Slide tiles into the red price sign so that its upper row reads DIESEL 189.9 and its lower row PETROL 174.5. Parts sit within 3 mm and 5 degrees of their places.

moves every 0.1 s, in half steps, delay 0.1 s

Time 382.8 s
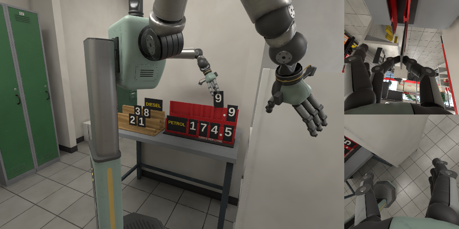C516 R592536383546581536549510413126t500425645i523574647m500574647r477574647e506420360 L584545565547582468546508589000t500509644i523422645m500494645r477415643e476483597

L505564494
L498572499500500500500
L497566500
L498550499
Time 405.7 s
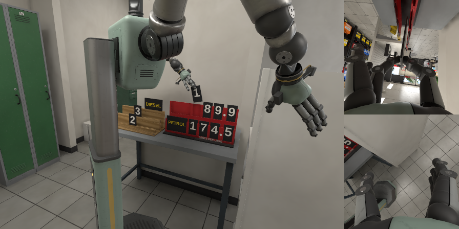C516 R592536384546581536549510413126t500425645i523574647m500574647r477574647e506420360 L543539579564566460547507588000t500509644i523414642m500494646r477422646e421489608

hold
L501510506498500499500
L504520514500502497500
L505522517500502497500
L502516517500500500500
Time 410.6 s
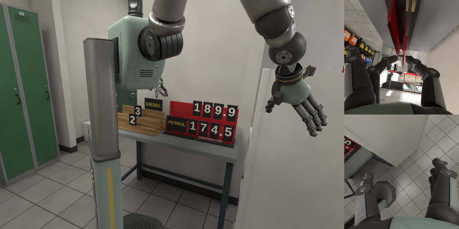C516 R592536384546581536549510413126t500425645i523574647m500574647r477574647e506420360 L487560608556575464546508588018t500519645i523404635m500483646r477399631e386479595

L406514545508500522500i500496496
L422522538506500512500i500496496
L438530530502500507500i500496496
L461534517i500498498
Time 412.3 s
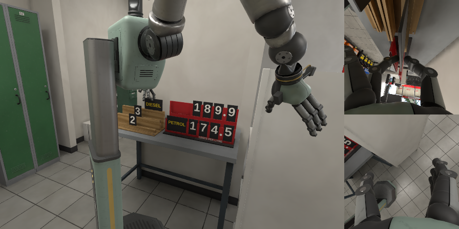C516 R592536384546581536549510413126t500425645i523574647m500574647r477574647e506420360 L464573620545584469545509589008t500514645i523399631m500488647r477400631e383476594

Lt500495500m500505500
Lt500495500m500505500
Lt500496498i500499499m500506497r500498498
L500496497t500488494i500501501m500520489r500501500
L500486497t500481489i500505504m500531480r500503503e495506496
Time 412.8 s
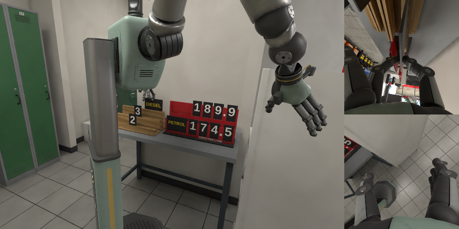C516 R592536384546581536549510413126t500425645i523574647m500574647r477574647e506420360 L464573620545584469545509589001t500510645i523399630m500491647r477400631e383476594

L501468496t500478487i500507506m500533478r500506504
L506450489i500507506r500506504
L512436479i500506505r500506504
L527430463498500493500i500506504r500507504
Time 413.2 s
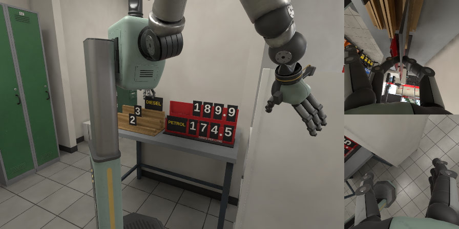C516 R592536384546581536549510413126t500425645i523574647m500574647r477574647e506420360 L465567619545584469545509589000t500508644i523405635m500493646r477407637e381476592

L542434447494500485500r500507504
L555442437490500477500i500502502r500507504
L563452430488500473500i500504502r500507504
L572456435489500476500i500503502r500507504
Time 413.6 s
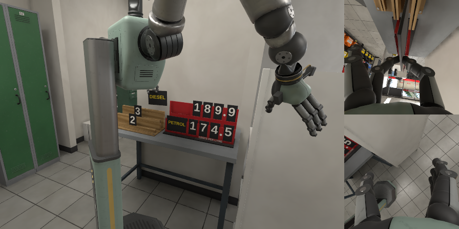C516 R592536384546581536549510413126t500425645i523574647m500574647r477574647e506420360 L474553608553577466546508589000t500508644i523410639m500493646r477414641e376473588

L579454442491500483500i500501500
L585452450495500491500
L587452457
L588454463500498500500
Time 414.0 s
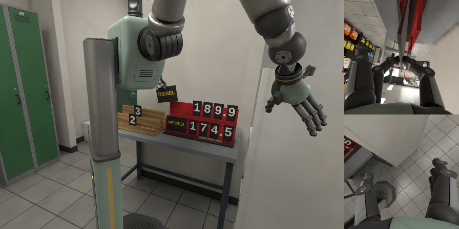C516 R592536384546581536549510413126t500425645i523574647m500574647r477574647e506420360 L491543595562568461546508588000t500508644i523416643m500493646r477421645e378475590

L584460472500498500500
L572472486500500497500
L557488499
L538500510
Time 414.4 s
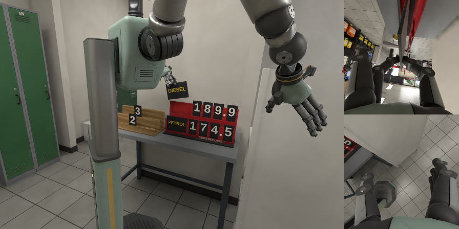C516 R592536384546581536549510413126t500425645i523574647m500574647r477574647e506420360 L509535589563568461546508588000t500508644i523417644m500493646r477421645e390480598

L520506513
L507506508
hold
hold
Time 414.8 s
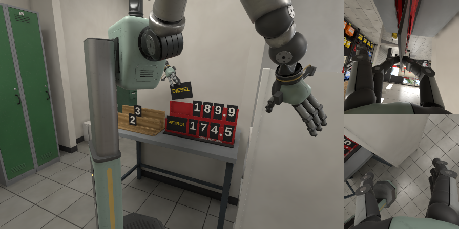C516 R592536384546581536549510413126t500425645i523574647m500574647r477574647e506420360 L516536591563567461546508588000t500508644i523417644m500493646r477421645e396482601

hold
L502510507498502499500
L506522515497504498500
L505524517
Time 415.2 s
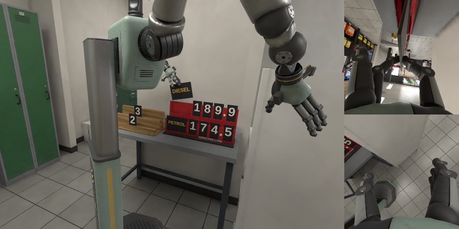C516 R592536384546581536549510413126t500425645i523574647m500574647r477574647e506420360 L516537592563567461547508588000t500508644i523417644m500493646r477421645e396482601

L498520519
L482512516
L474504510502500504500
L493506499508500516500
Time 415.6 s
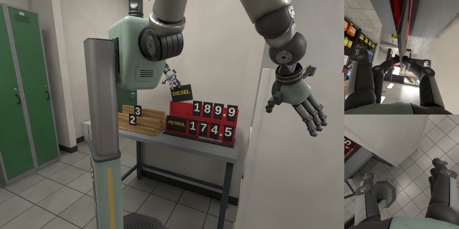C516 R592536384546581536549510413126t500425645i523574647m500574647r477574647e506420360 L516541596563566459548509587000t500508644i523417644m500493646r477421645e397483602

L519510489512500527500e561508523
L532518485513500528500
L530526485511500524500
L518548486
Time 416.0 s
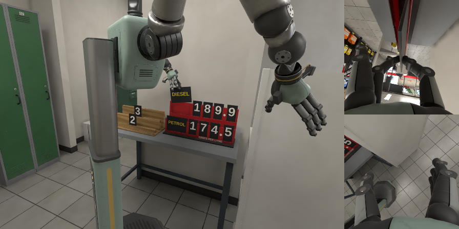C516 R592536384546581536549510413126t500425645i523574647m500574647r477574647e507420360 L518544595552578464546510588000t500508644i523417644m500493646r477421645e407484605

L506568489502502504500
L497576495
L497566498
L498550499
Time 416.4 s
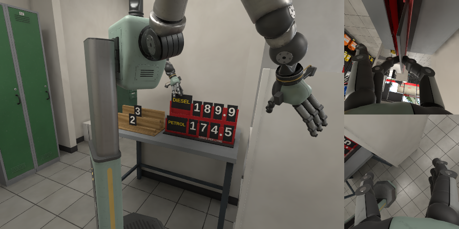C516 R592536384546581536549510413126t500425645i523574647m500574647r477574647e506420360 L520558593546582466546511588000t500508644i523417644m500493646r477421645e414488607

L500532497
L500512497
hold
hold
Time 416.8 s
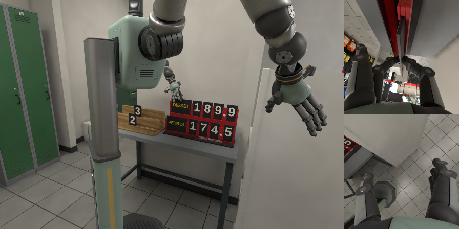C516 R592536384546581536549510413126t500425645i523574647m500574647r477574647e506420360 L520566593546582466546511588000t500508644i523417644m500493646r477421645e414491606

L498500499
Lt500484492i500496497m500526485r500501500
Lt500495498i500498499m500510496r500501500
Lt500501500i500499500m500500501r500499500
Lm500499500r500499500
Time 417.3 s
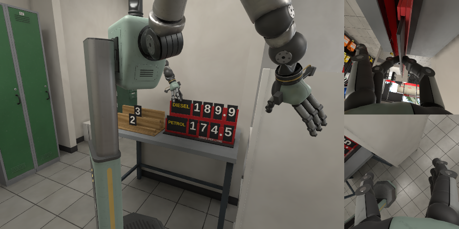C516 R592536384546581536549510413126t500425645i523574647m500574647r477574647e506420360 L520566593546582466546510588000t500509644i523417644m500492646r477422645e414491606

Lt500501500
Lm500500499
Lt500503500i500497498m500497500r500496498
Lt500508500i500492495m500492500r500490494
L498498499t500514500i500487491m500489500r500487492
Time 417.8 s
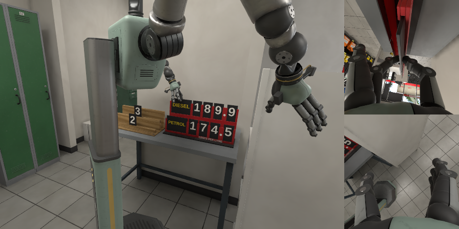C516 R592536384546581536549510413126t500425645i523574647m500574647r477574647e506420360 L521566593546582466546511588003t500511644i523416643m500490646r477420645e415491606

Lt500514500i500487491m500488500r500487491
Lt500513500i500491493m500488500r500487491
Li500493494r500490493
Lr500493494
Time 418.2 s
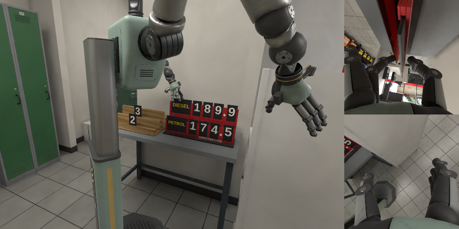C516 R592536384546581536549510413126t500425645i523574647m500574647r477574647e506420360 L521566593546582466546511588029t500524644i523403634m500477646r477405635e415491606

Li500497497
L498496499i500497497
L498484499r500496496
L497470498i500496496r500496496
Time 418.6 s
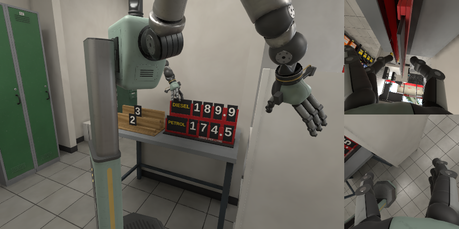C516 R592536384546581536549510413126t500425645i523574647m500574647r477574647e506420360 L521566593546582466546511588038t500529644i523400632m500473647r477402633e415491606

L497454495
L495440491
L490424480
L483416466
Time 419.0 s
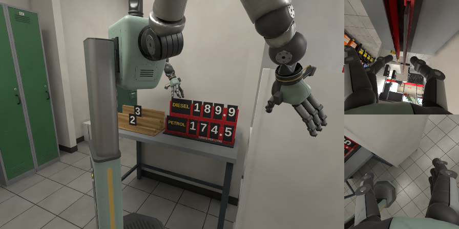C516 R592536384546581536549510413126t500425645i523574647m500574647r477574647e506420360 L520557592546582466546510588039t500529644i523400632m500473647r477402633e413488606

L475424445r500496496
L469438427
L467458423r500494494
L471474434
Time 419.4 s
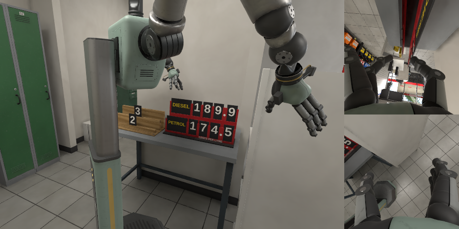C516 R592536384546581536549510413126t500425645i523574647m500574647r477574647e506420360 L515541580546582466546510588039t500529644i523400632m500473647r477402633e407484605

L477484449
L481490460r500496496
L486494469
L489496479
